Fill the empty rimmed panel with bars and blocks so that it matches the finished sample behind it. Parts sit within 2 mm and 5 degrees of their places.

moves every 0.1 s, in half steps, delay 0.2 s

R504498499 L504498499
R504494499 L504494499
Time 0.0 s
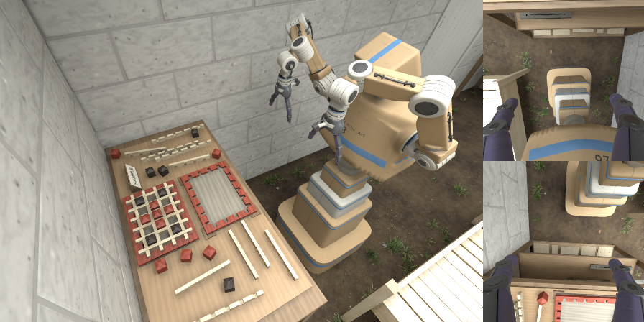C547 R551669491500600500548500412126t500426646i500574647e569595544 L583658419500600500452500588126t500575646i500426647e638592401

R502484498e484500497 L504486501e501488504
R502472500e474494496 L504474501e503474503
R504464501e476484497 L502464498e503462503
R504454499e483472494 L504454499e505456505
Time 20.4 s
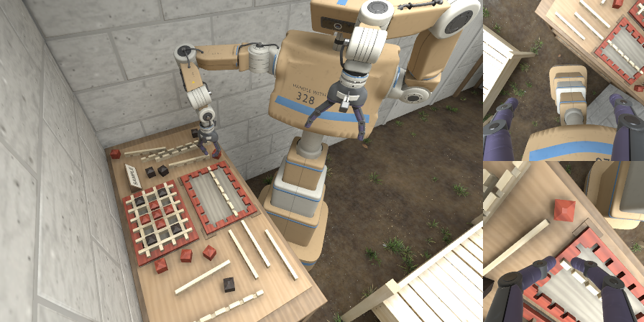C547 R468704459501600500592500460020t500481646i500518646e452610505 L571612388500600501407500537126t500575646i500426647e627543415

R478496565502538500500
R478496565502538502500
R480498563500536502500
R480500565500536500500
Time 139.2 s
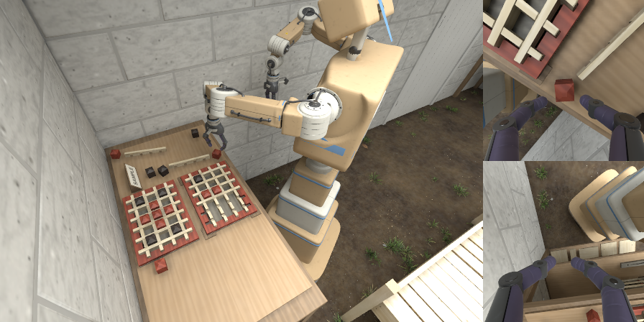C547 R543684526500600500527500404020t500481646i500518647e581592557 L475707473500600500408500539045t500531646i500469647e492615427

hold
L503500497
L502506498
L503516497500498500500
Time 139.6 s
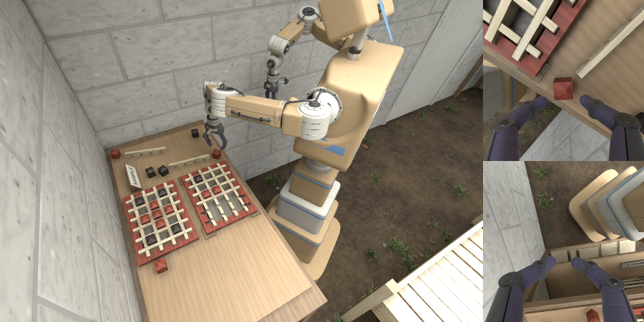C547 R543684526500600500527500404020t500481646i500518647e581592557 L475708472500600500408500539045t500531646i500469647e492615426

L505526497
L503532497
L503528497
L505520497
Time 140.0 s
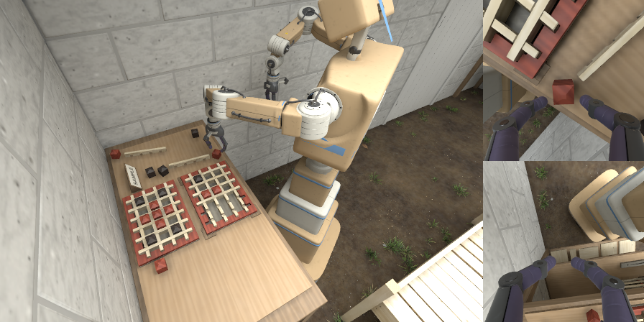C547 R543684526500600500527500404020t500481646i500518647e581592557 L475713472501600500408501538045t500531646i500469647e493619428

L502510498
L502504498
hold
L503498497
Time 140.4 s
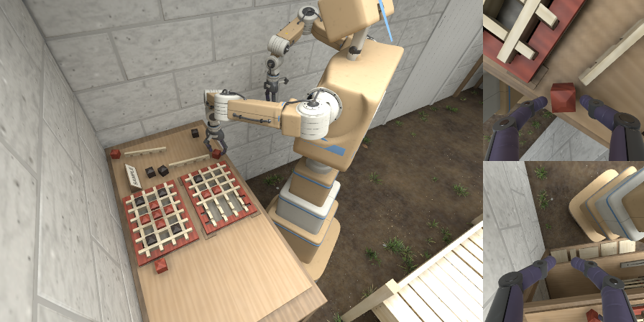C547 R543684526500600500527500404020t500481646i500518647e581592557 L475717472501600500408500538045t500531646i500469647e494621429

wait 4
L503496497
L503496495
hold
hold
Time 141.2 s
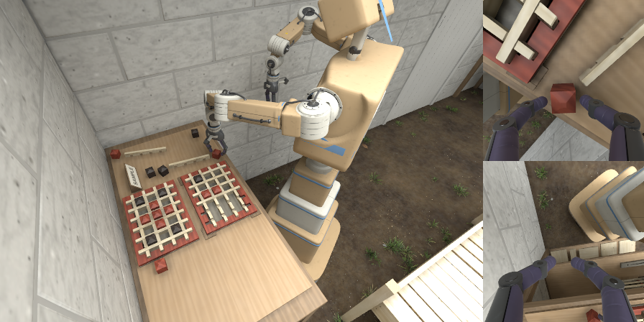C547 R543684526500600500527500404020t500481646i500518647e581592557 L475717472500600500408500538045t500531646i500469647e494621428

hold
Lt500496501i500505500
hold
Lt500495500i500505500
Lt500494500i500505500
Lt500494500i500505500
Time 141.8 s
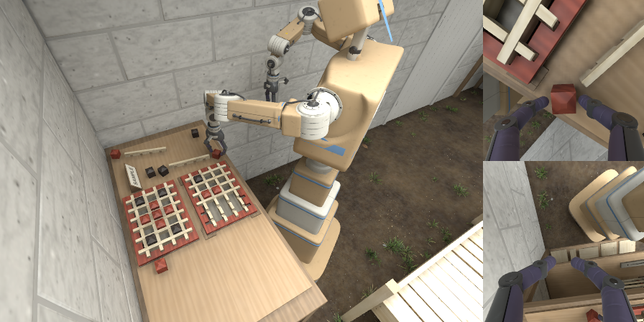C547 R543684526500600500527500404020t500481646i500518647e581592557 L475717472500600500408500538038t500528646i500473647e494621428

Lt500495500i500505500
Lt500496498i500506498
Lt500489496i500517494
Lt500482493i500527489
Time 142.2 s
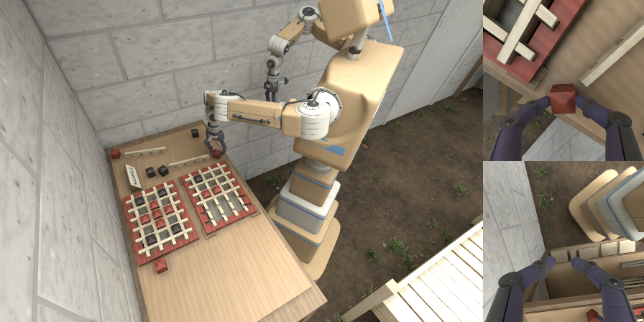C547 R543684526500600500527500404020t500481646i500518647e581592557 L475717472500600500408500538031t500524647i500476647e494621428

Lt500480492i500529487
L503486497i500529488
L503464497
L502444490500496500500
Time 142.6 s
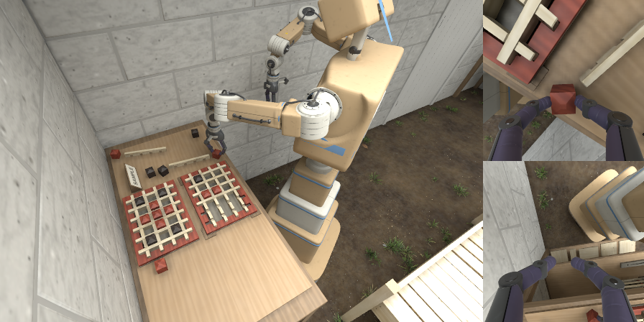C547 R543684526500600500527500404020t500481646i500518647e581592557 L475716472500600500408500538028t500522646i500477646e493620428

L503432476500488500500
L503438458500480500500e473456455
L501454439500472500500e474454443
L501472429500466500500e477470436
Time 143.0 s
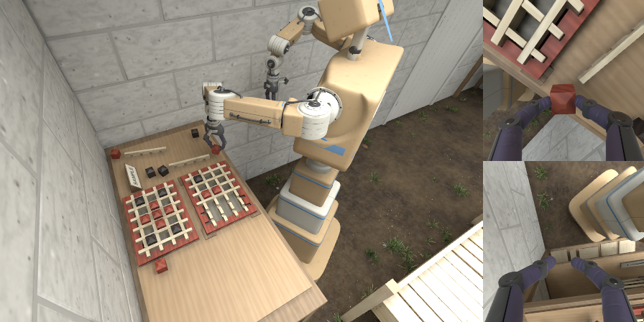C547 R543684526500600500527500404020t500481646i500518647e581592557 L475704467500600501405499531028t500522646i500477646e488612419

L502484427498462498500e484488435
L503492429498464498500e486494442
L501494429500464500500e489488438
L501496429500464500500e493492437
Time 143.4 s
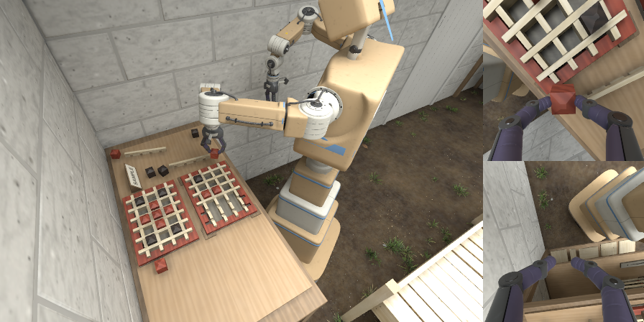C547 R543684526500600500527500404020t500481646i500518647e581592557 L475700452500600500400500505028t500522646i500477646e484607404

L501498429500464498500e495500438
L502500427498464498500
L501500429498464500500
L502504435500466500500
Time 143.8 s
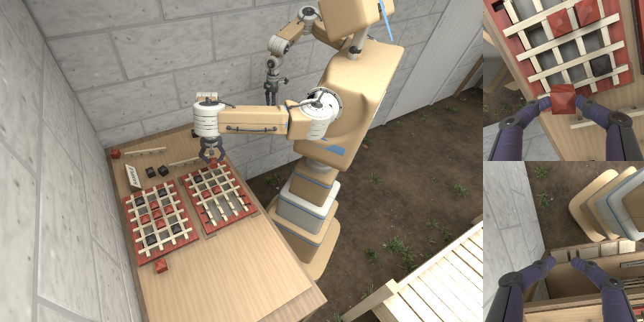C547 R543684526500600500527500404020t500481646i500518647e581592557 L474700436500600501403500477028t500522646i500477646e483606389

L504508437500468500500
L503518449498476500500
L502530474498488500500
L502528492500494500500
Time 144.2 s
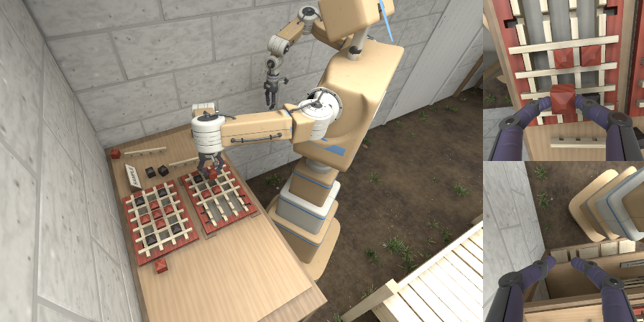C547 R543684525500600500527500404020t500481646i500518647e581592557 L474703423500600500410500456028t500522646i500477646e484608377

L502514498
hold
hold
hold
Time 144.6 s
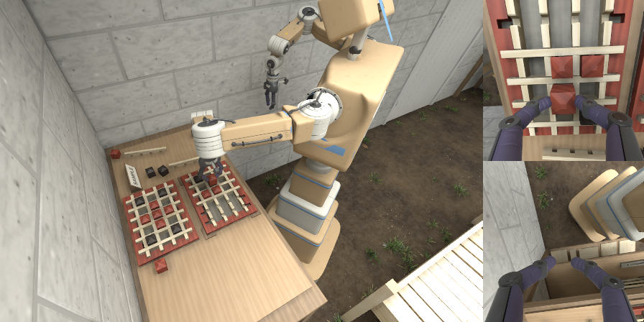C547 R543684526500600500527500404020t500481646i500518647e581592557 L474707422500600500411500453028t500522646i500477646e485611377

hold
L503496503
L503496505
hold
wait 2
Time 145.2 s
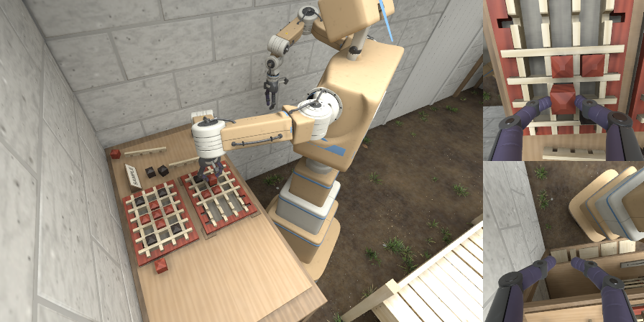C547 R543684526500600500527500404020t500481646i500518647e581592557 L474707423500600500411500453028t500522646i500477646e484611377

L502500500
L502504500502500502500
L502506500503500503500
L502506500
L502508500
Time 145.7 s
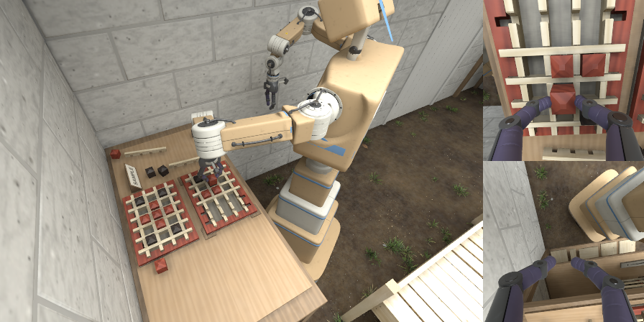C547 R543684526500600500527500404020t500481646i500518647e581592557 L473709423499600501411500454028t500522646i500477646e485612377

L502508498
L504508501
L504508501
L502508500
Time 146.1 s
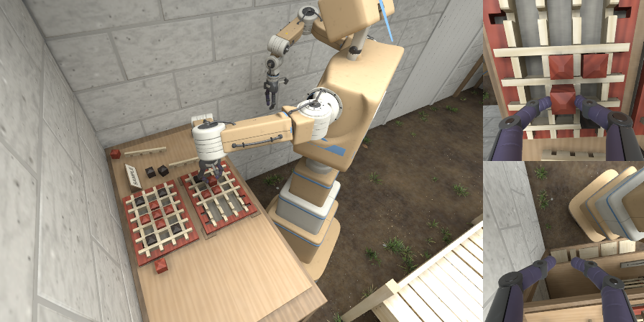C547 R543684526500600500527500404020t500481646i500518647e581592557 L473711423499600502411500453028t500522646i500477646e485613377

L502508500
L504508501
L504508499
L502508498
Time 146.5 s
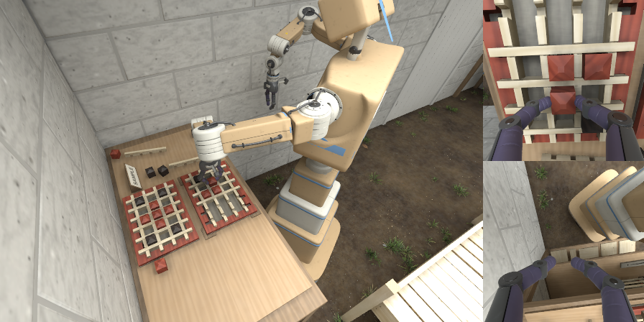C547 R543684526500600500527500404020t500481646i500518647e581592557 L473714423499600502411500454028t500522646i500477646e485614377

L502506500
hold
hold
L502496500
hold
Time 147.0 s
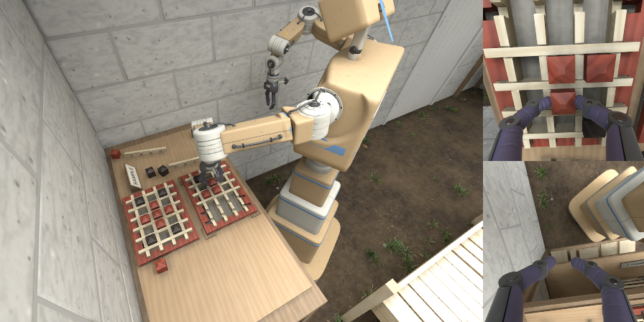C547 R543684526500600500527500404020t500481646i500518647e581592557 L473715423499600502411500454028t500522646i500477646e485615378

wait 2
Lt500482493i500527489
L504498501t500491497i500514496
Lt500501500i500500501
L504500501t500502500i500498500
Lt500503500i500495500
Lt500505500i500492500
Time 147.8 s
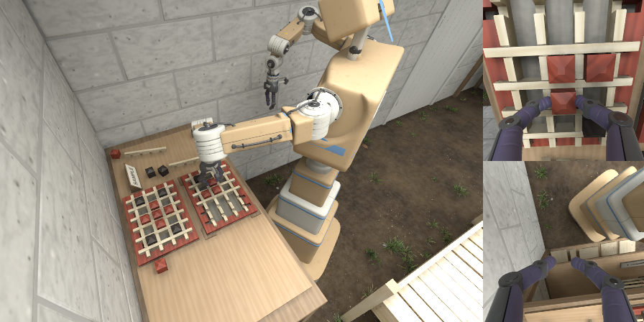C547 R543684526500600500527500404020t500481646i500518647e581592557 L473715423499600502411500453031t500525646i500477646e485615378

Lt500506500i500492500
Lt500507501i500492501
Li500493501
Lt500501500i500493501
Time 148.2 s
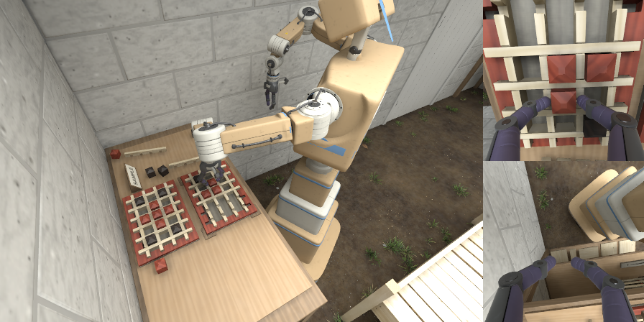C547 R543684526500600500527500404020t500481646i500518647e581592557 L473715423499600502411500453041t500530646i500472645e485615378

L504498501t500499500i500493502
L504484501i500493502
L502464498t500499500
L495454485498508500500i500501500
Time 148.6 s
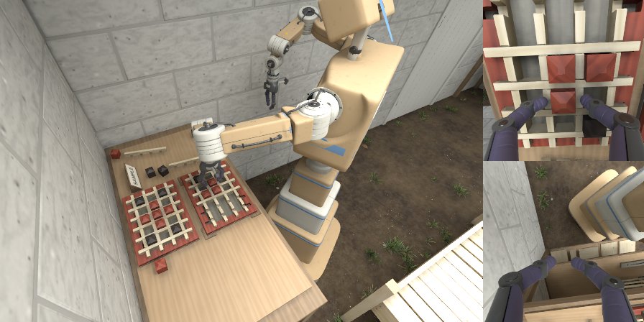C547 R543684526500600500527500404020t500481646i500518647e581592557 L473714423499600502411500454048t500532646i500467647e485615378

L487458464495520497500i500504500
L479468446493530496500i500505499
L475480437491534496500
L473488435490534498500
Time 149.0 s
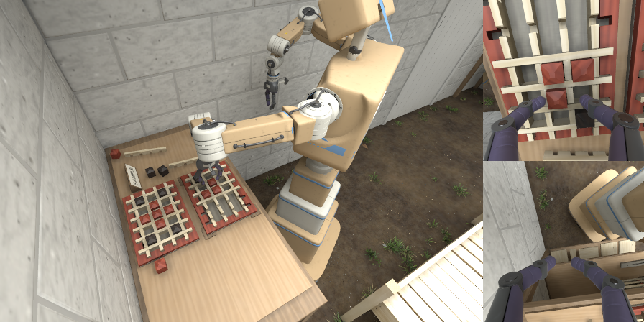C547 R543684526500600500527500404020t500481646i500518647e581592557 L470706416501600499406500466047t500531646i500468647e486610373

L475492435490534498500
L476494433490536500500
L476496433490536500500
L476498433490534500500
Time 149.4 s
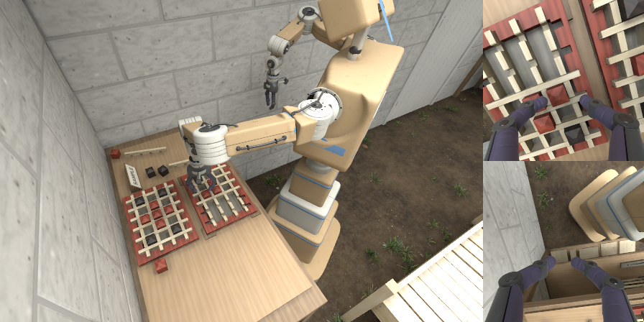C547 R543684526500600500527500404020t500481646i500518647e581592557 L464705401501600492400501491045t500531646i500470646e487608367

L475496435489534502500e505490489
L475496435489536504500
L474496433489536504500
L475496435489536502500
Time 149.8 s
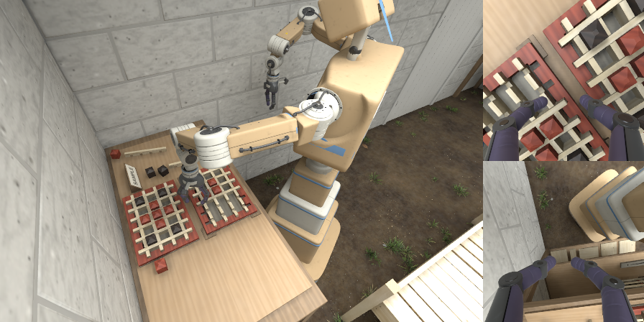C547 R543684526500600500527500404020t500481646i500518647e581592557 L458705387498599485402500517045t500531646i500470646e489606363

L476496433489536504500
L476496433491536504500
L476496433491534504500
Re498502500 L476498433490534506500e519512467
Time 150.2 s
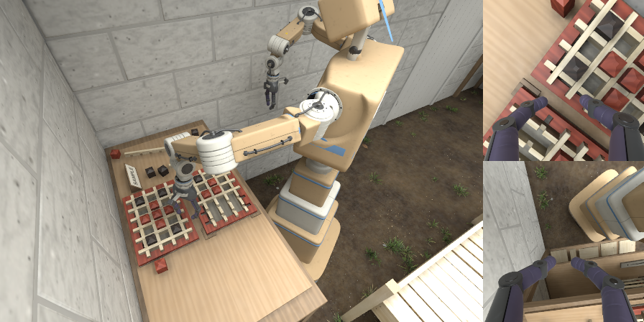C547 R543684526500600500527500404020t500481646i500518647e581592557 L451705372491597480410501543045t500531646i500470646e491606357

L476498433492536507500e525516462
L476496433492536507500
L476496433492536508500
L476496431492536508500
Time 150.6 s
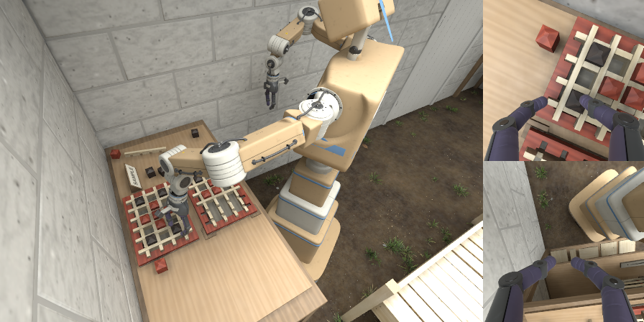C547 R543684525500600500527500404020t500481646i500518647e581592557 L444705356480595478426501567045t500531646i500470646e496608350

L476498433494536509500
L477500436494534509500
L478504440494532509500
L483506447496528507500
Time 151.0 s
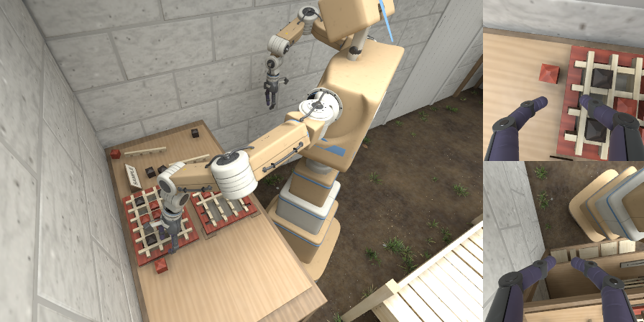C547 R543684525500600500527500404020t500481646i500518647e581592557 L438706343471593479443500582045t500531646i500470646e502609342

L489508459497522505500
L493506474497514503500
L498500491499506504500
hold
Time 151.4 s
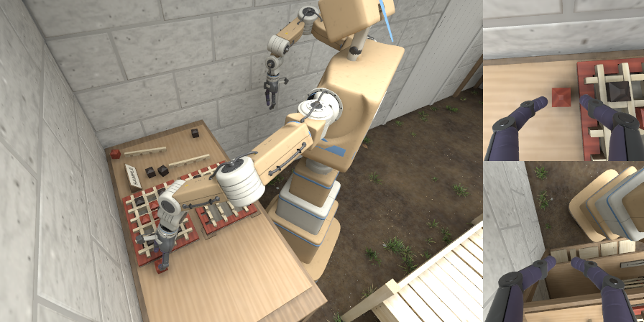C547 R543684525500600500527500404020t500481646i500518647e581592557 L435708334464592482457501590045t500531646i500470646e505611340

L504496501
hold
L504502501
L506512501
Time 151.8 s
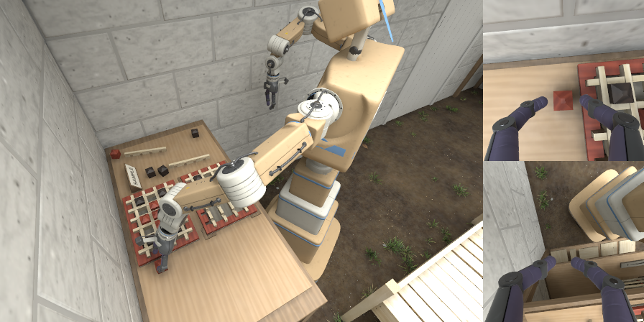C547 R543684526500600500527500404020t500481646i500518647e581592557 L434708334463591483458500591045t500531646i500470646e505611340

L506520501
L506526499
L506526501
L504522501
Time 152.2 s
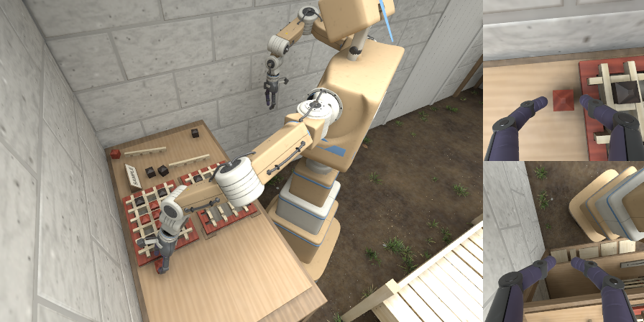C547 R543684526500600500527500404020t500481646i500518647e581592557 L435713334463591483458500591045t500531646i500470646e503612341

L504512501
L504504501
L504500501
hold
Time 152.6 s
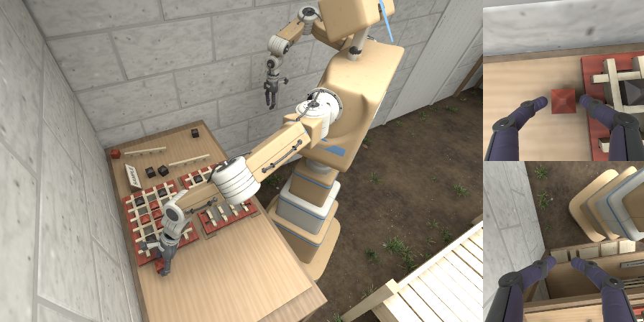C547 R543684526500600500527500404020t500481646i500518647e581592557 L435717334463591483458500591045t500531646i500470646e502614343

hold
Lt500499500i500501500
Lt500495500i500505500
Lt500495500
Lt500495500i500505500
Lt500495500i500505500
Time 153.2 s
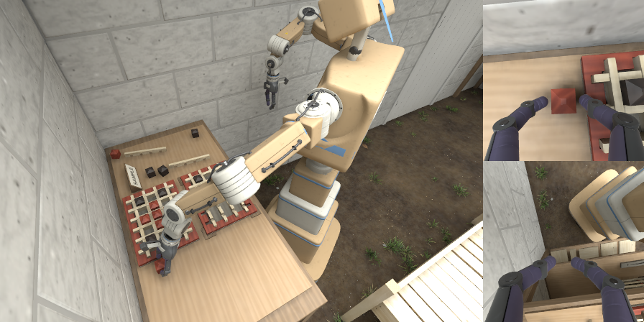C547 R543684526500600500527500404020t500481646i500518647e581592557 L435717334463591483458500591040t500529646i500472646e502614343

Lt500495500i500505500
Lt500498500i500501500
Lt500493498i500511497
Lt500485494i500522492
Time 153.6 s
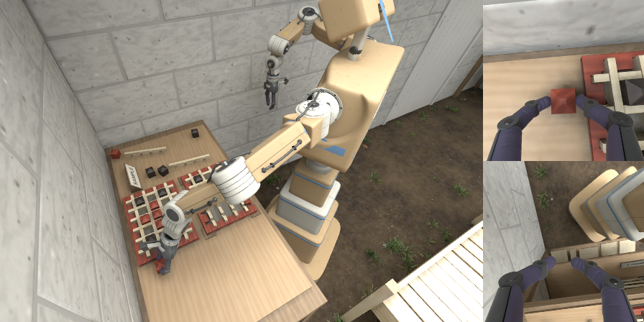C547 R543684526500600500527500404020t500481646i500518647e581592557 L435717334463591483458500591031t500524646i500476647e502614343

Lt500480492i500529488
hold
L504480501t500481493i500529488
L504458501
L510440512
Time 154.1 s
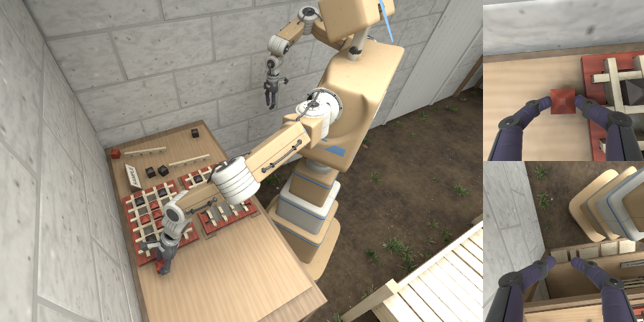C547 R543684526500600500527500404020t500481646i500518647e581592557 L435716334463591483458500591028t500522646i500477646e502613343

L520428531500498500500
L535436553
L551452575
L558472591
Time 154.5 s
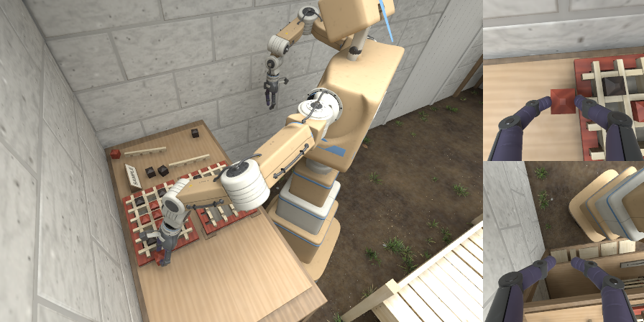C547 R543684526500600500527500404020t500481646i500518647e581592557 L439703340463591483457500590028t500522646i500477646e509610336

L561486595500498498500
L563496596
L563498596
L563498596500498498500
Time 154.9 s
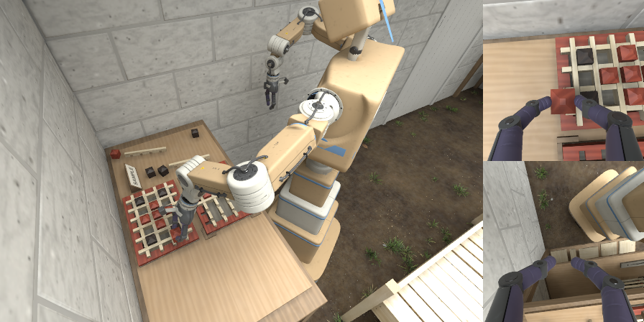C547 R543684526500600500527500404020t500481646i500518647e581592557 L451699359463591482456500590028t500522646i500477646e509609336

L565498596
L563498596500498498500
L564498598e429498589
L563498598500498500500e425486617
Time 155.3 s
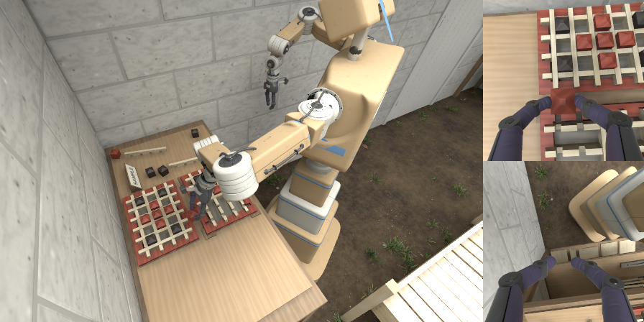C547 R543684526500600500527500404020t500481646i500518647e581592557 L465699379463591482456500590028t500522646i500477646e498609347

L564498598e428474642
L565498596e444470664
L563500594500496498500e466466673
L560502591e488468676
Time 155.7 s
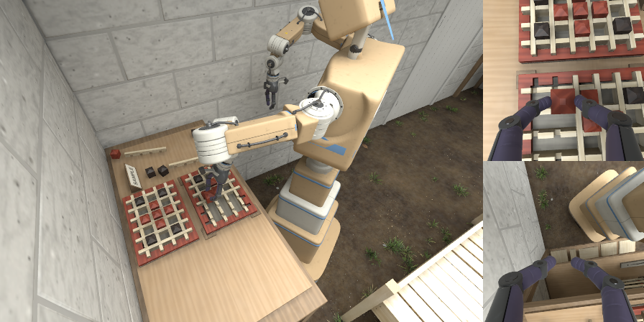C547 R543684526500600500527500404020t500481646i500518647e580591557 L478700400463591482455500589028t500522646i500477646e484605376

L557504586e507480655
L542518562e513508601
L525534534
L512532513
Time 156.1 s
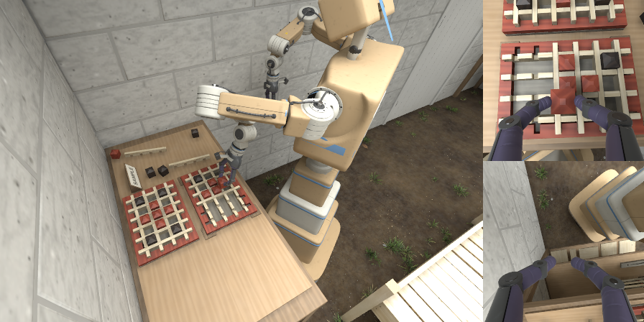C547 R544684526500600500527500404020t500481646i500518647e581592557 L489703418464591481454500589028t500522646i500477646e485602408

hold
L502500498
hold
hold
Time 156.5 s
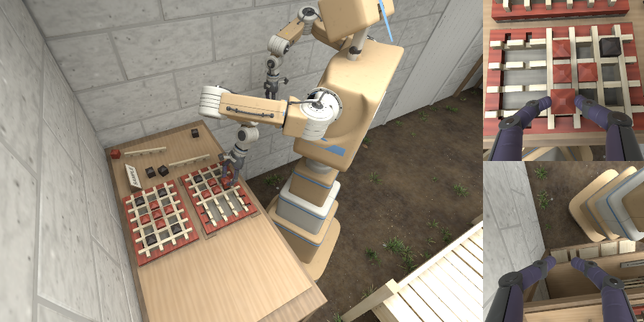C547 R543684526500600500527500404020t500481646i500518647e581592557 L490707419464591481454500589028t500522646i500477646e485606411

L502500500500500502500
L502506498499498504500
L504508499499498504500
L504508499
L502508498500500502500
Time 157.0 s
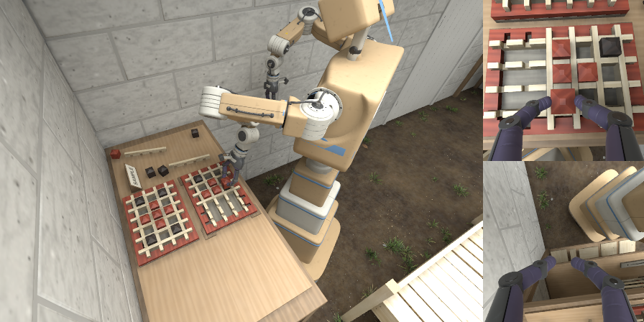C547 R543684526500600500527500404020t500481646i500518647e581592557 L490708419463591481453500588028t500522646i500477646e486607413

L502508498
L502508500
L502508500
L502508500
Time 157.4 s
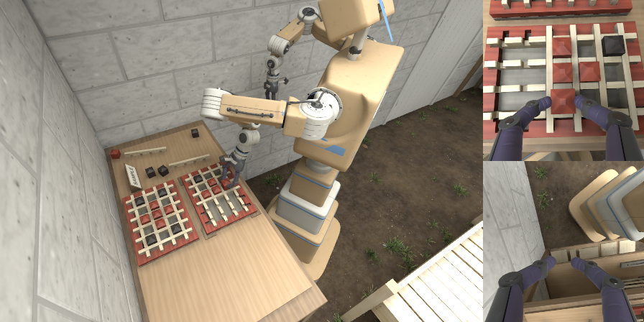C547 R543684526500600500527500404020t500481646i500518647e581592557 L490710419462590480453499588028t500522646i500477646e486610413

L504508499
L504508499
L502508500
L502508500
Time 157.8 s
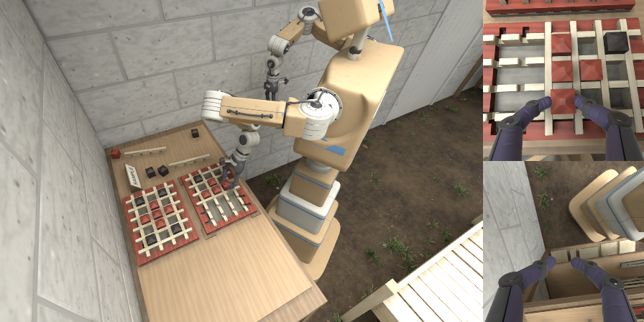C547 R543684526500600500527500404020t500481646i500518647e581592557 L490713418462590480453500588028t500522646i500477646e486612413

L502508500
L502506498
hold
hold
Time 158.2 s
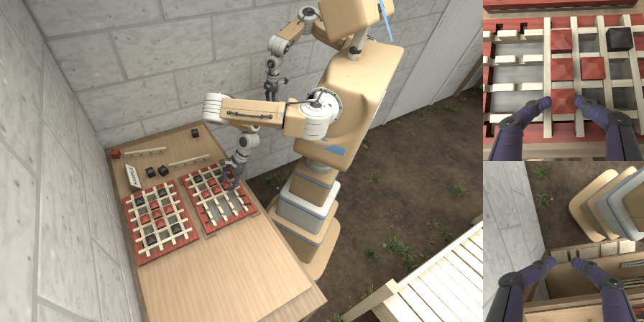C547 R543684526500600500527500404020t500481646i500518647e581592557 L490715419462590480453500588028t500522646i500477646e486613413

hold
L502498498
hold
hold
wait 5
